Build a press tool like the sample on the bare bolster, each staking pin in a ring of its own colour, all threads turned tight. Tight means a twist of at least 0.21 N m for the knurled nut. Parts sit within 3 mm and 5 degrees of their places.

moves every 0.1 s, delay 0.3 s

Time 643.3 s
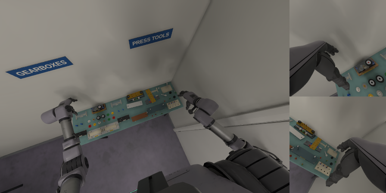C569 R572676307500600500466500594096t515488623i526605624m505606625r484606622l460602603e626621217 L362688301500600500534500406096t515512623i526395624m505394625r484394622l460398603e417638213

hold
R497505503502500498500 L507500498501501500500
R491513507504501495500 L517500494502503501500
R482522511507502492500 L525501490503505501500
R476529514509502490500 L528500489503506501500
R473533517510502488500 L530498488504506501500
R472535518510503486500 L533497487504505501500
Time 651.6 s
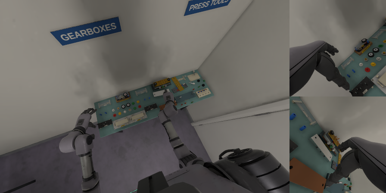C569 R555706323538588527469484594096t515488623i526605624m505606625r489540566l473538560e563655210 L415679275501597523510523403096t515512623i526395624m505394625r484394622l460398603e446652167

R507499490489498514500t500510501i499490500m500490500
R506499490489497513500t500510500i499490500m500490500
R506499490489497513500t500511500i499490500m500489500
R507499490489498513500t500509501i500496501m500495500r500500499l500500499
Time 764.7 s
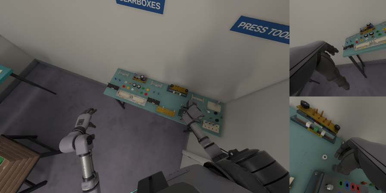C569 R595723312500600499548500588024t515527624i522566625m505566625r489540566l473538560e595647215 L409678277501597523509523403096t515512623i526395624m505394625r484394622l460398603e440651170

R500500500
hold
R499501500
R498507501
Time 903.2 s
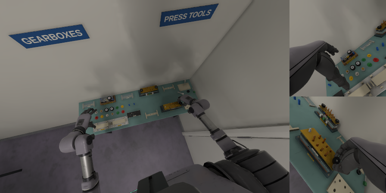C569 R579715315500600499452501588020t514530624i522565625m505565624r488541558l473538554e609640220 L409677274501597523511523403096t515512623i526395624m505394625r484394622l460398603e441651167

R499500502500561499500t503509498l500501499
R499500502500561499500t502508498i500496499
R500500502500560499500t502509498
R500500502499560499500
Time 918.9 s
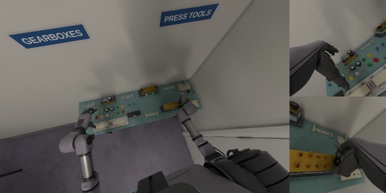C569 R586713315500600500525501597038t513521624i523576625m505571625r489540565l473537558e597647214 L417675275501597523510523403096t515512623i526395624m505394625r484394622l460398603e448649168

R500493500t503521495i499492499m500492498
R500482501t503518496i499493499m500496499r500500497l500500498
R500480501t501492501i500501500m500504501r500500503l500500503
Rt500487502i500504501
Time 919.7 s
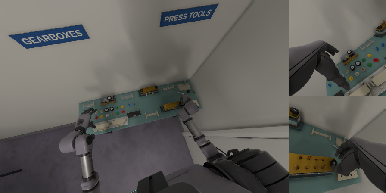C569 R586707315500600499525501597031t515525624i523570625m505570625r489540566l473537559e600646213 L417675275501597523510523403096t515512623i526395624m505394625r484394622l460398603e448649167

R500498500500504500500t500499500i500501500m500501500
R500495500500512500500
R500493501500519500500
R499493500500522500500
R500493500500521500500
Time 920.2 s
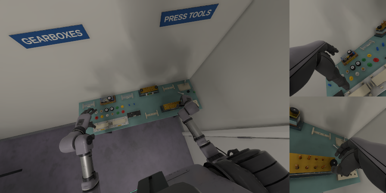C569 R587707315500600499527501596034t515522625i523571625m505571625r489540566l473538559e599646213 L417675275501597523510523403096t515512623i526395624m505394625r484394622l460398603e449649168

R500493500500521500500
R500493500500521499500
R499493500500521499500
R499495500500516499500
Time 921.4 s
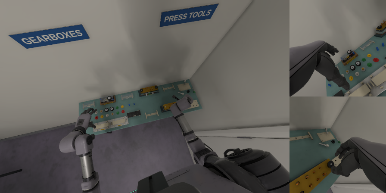C569 R586701315500600500575500566035t515522624i523572625m505572625r489540566l473538559e585651218 L417675275501597523510523403096t515512623i526395624m505394625r484394622l460398603e448649168

B495486545
B494482557
R501500500 B492479566
B492477574
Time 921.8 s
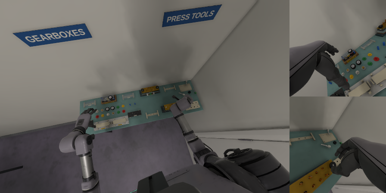C569 R577703316500600500574500568035t515522624i523572625m505572625r489540566l473538559e578653219 L409677273501597523512523403096t515512623i526395624m505394625r484394622l460398603e442651166

B492475579
B492476577
B492477573
B493479568
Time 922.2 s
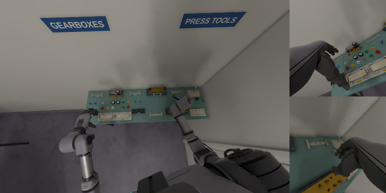C568 R578702320500600500573500568035t515522624i523572625m505572625r489540566l473538559e580651223 L411676275501597523513523403096t515512623i526395624m505394625r484394622l460398603e445649168

B494482558
B495486545
B497491529
B499496514
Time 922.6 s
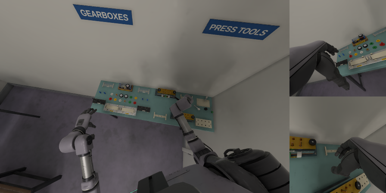C569 R580705318500600500573500568035t515522624i523572625m505572625r489540566l473538559e581654221 L412679273501597523513523403096t515512623i526395624m505394625r484394622l460398603e446652166

hold
hold
hold
hold
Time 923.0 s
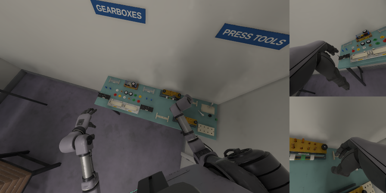C569 R581702316500600500574500567035t515522624i523572625m505572625r489540566l473538559e581651219 L413676275501597523511523403096t515512623i526395624m505394625r484394622l460398603e445650167

hold
R512504496500505500500
R526508491500510500500
R539512486500515500500
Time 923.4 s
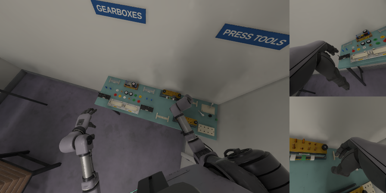C569 R582702316500600500575500567035t515522624i523572625m505572625r489540566l473538559e581651219 L413676275501597523511523403096t515512623i526395624m505394625r484394622l460398603e445650168

R545513484500518500500
R548514484500520500500
R549514484500520500500
R550515483499520499500
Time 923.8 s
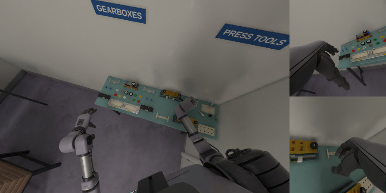C569 R593705312499600500584500554035t515522624i523572625m505572625r489540566l473538559e588649218 L413676275501597523511523403096t515512623i526395624m505394625r484394622l460398603e444650168

R549515483499520499500
R549515483500520500500
R549515483500520500500
R549514483500519500500
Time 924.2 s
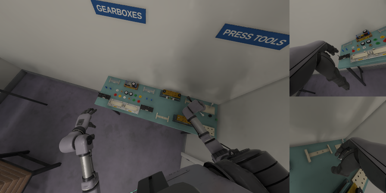C569 R613711306500600500596500529035t515522624i523572625m505572625r489540566l473538559e602644219 L413676275501597523511523403096t515512623i526395624m505394625r484394622l460398603e444650168

R548514484500519499500
R549514484499520499500
R547514484499519500500
R541512486500516500500
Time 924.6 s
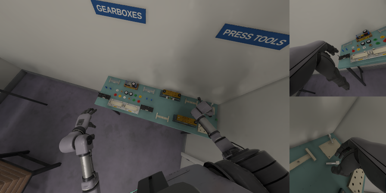C569 R633718299499600500600501501035t515522624i523572625m505572625r489540566l473538559e612638222 L413676275501597523511523403096t515512623i526395624m505394625r484394622l460398603e444650168

R532509489500513500500
R517505494
hold
R500500500500500499500
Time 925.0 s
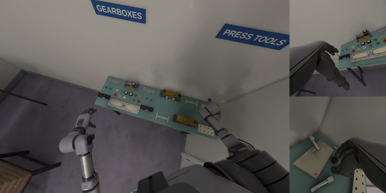C569 R651723293499600500597501476036t515522624i523572625m505572625r489540566l473538559e618634226 L413676275501597523511523403096t515512623i526395624m505394625r484394622l460398603e444650168

hold
R500500500
R500501500
R500508499
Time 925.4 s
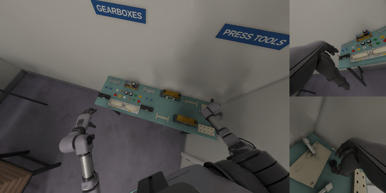C569 R654724292500600500596500472036t515522624i523572625m505572625r489540566l473538559e619634228 L413676275501597523511523403096t515512623i526395624m505394625r484394622l460398603e445650168

R499514499
R499516499
R500512500
R500507500
hold
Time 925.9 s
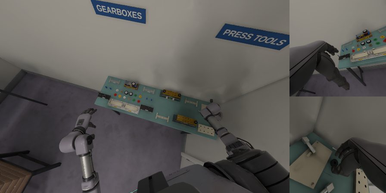C569 R654727292500600500596500472036t515522624i523572625m505572625r489540566l473538559e616636229 L413676275501597523511523403096t515512623i526395624m505394625r484394622l460398603e445650168

R500500500
Rt500502500i500498500m500498500
Rt500505500i500495500m500495500
Rt500509500i499492500m500492500
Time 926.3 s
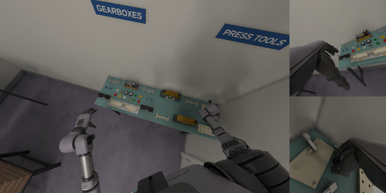C569 R654730291500600500596500472035t515522624i523572625m505572625r489540566l473538559e613638230 L413676275501597523511523403096t515512623i526395624m505394625r484394622l460398603e445650168

Rt500511500i499490500m500490500
Rt501505499i500498499m500498499
Rt502512496i500496498m500496497r500500497l500500498
Rt502519493i500493497m500493496
Ri499492498m500491497r500500497l500500497
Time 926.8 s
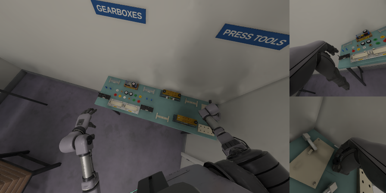C569 R654730292500600500596500472023t514527625i522565626m505565626r489540566l473538559e614638230 L413676275501597523511523403096t515512623i526395624m505394625r484394622l460398603e445650168

Rt501517495i499490498m500490497r500500497
Ri499490497r500500497l500500498
Rr500500497l500500498
Rr500501497l500500498
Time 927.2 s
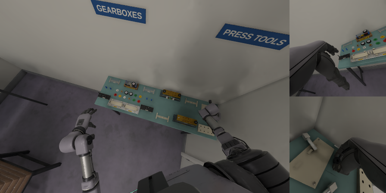C569 R654730291500600500596500472020t515530623i522565625m505566625r489540563l473538557e613638231 L413676275501597523511523403096t515512623i526395624m505394625r484394622l460398603e445650168

hold
R500498500t503518494i499492498r500501498l500501498
R498489500500499500500
R494479499500497500500r500501498l500501498
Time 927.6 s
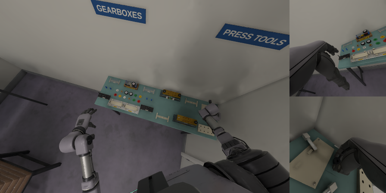C569 R654730291500600500596500472020t514529624i522564625m505565625r489540559l473538554e613638231 L413676275501597523511523403096t515512623i526395624m505394625r484394622l460398603e445650168

R481478498500491500500
R469482497500484500500
R461487496500481501500t501517495r500501499l500501499
R461487496500480501500
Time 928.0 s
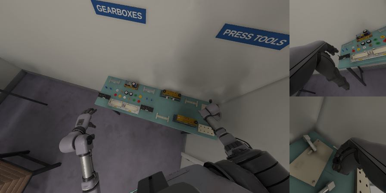C568 R652724293500600500596500474020t515530624i522565625m505565625r488541557l473539552e616634229 L413674277501597523510523403096t515512623i526395624m505394625r484394622l460398603e444648170

R462487497500480500500
R461487497500481500500
R461488497500481501500
R462487497500480501500
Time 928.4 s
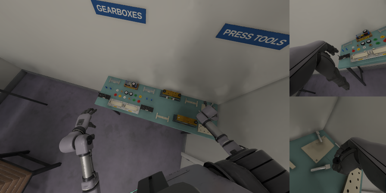C568 R639718291500600500600500498020t515530624i522564625m505565625r488543556l472540551e618632219 L413674277501597523510523403096t515512623i526395624m505394625r484394622l460398603e444648170

R462487496500481500500
R461487496500481500500
R461488496500481500500
R461487497500480501500
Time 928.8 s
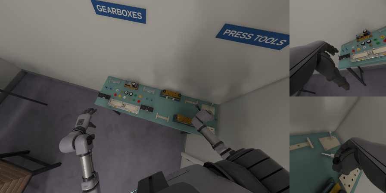C569 R623714289500600500597500526020t514529624i522564625m505565625r488543555l472540551e615634207 L413676275501597523511523403096t515512623i526395624m505394625r484394622l460398603e445650168

R461487497500480501500
R462487497500480501500
R462487496500481500500
R461487497500481500500
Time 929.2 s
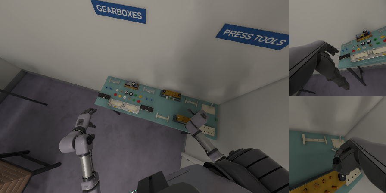C569 R607708287500600500586500551020t514529624i522564625m505565625r488543555l472540551e607637198 L413676275501597523511523403096t515512623i526395624m505394625r484394622l460398603e445650168

R461487497500481501500
R462489497500481501500
R465499496500482501500
R469509497500484500500
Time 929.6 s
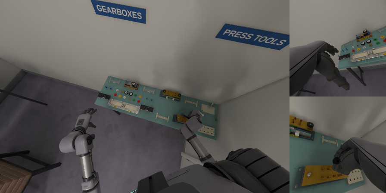C569 R591703286501600500569500573020t514529624i522564625m505565625r488543555l472540551e596639190 L413676275501597523511523403096t515512623i526395624m505394625r484394622l460398603e445650168

R479519498500489500500
R490522499
R498516500501499501500
hold
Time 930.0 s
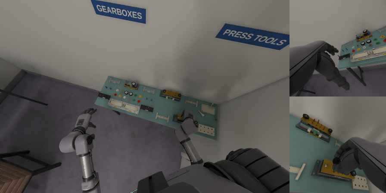C569 R577702284500600499548500588020t514529624i522564625m505565625r488543555l472540551e582640184 L413676275501597523511523403096t515512623i526395624m505394625r484394622l460398603e445650168

hold
hold
R501503500500500501500
R501507500
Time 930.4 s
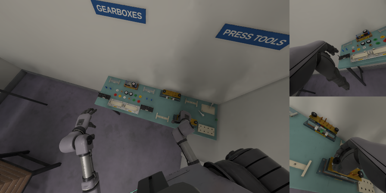C569 R574708284500600500544500590020t514529624i522564625m505565625r488543555l472540551e580641184 L413676275501597523511523403096t515512623i526395624m505394625r484394622l460398603e445650168

R501509500
R500508500
hold
hold
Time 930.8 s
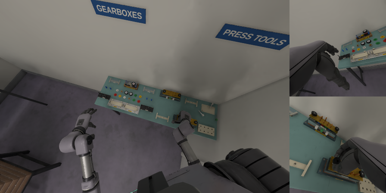C569 R574710284499600500544500590020t514529624i522564625m505565625r488543555l472540551e581641184 L413676275501597523511523403096t515512623i526395624m505394625r484394622l460398603e445650168

R500500500
hold
Rt503515495i499492497m500491496l500501500
R500501500t503512497i500494498m500493497
R500502500499503500500t502510497i500495498m500494497
R500502500499519500500i500495499
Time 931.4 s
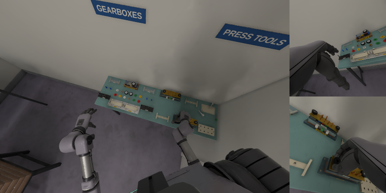C569 R574712284499600500544500590020t514529624i522564625m505565625r488543555l472540551e581641185 L413676275501597523511523403096t515512623i526395624m505394625r484394622l460398603e445650168

R500501501500535500500t500512497i500494499m500493498
R500500501500544499500t501517495i499492498m500492497
R500500500499544499500t501513497i500494499m500493498
R500499500499528499500t501504499i500498499m500498499
